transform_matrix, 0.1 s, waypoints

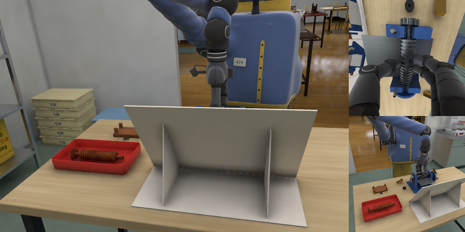R 730 22 127, 0 0 -100, -98 -20 0, 28, tips 0 -25 176, 15 25 177, -15 25 177. Camera 1589 312 492, -82 -43 -38, -44 89 -7
matrix: 0.204 -0.979 0.003 0.730 -0.979 -0.204 0.001 0.022 0.000 -0.003 -1.000 0.127; gripper: 0.028; thumb: 0.000 -0.025 0.176; index: 0.015 0.025 0.177; middle: -0.015 0.025 0.177

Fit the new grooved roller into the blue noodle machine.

matrix: 0.201 -0.980 0.008 0.730 -0.980 -0.201 0.005 0.022 -0.003 -0.009 -1.000 0.117; gripper: 0.013; thumb: 0.000 -0.019 0.173; index: 0.015 0.019 0.176; middle: -0.015 0.020 0.176
